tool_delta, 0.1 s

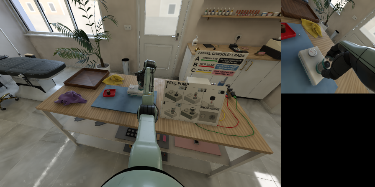R 4 549 762, -1 100 0, -32 0 95, 48, tips 19 22 149, 31 88 150, 8 89 150, -13 49 74. Camera 691, 0 66 75, 100 0 0

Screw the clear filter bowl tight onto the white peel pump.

R500499500500499537485t501515497i499493498m500491498r500501497
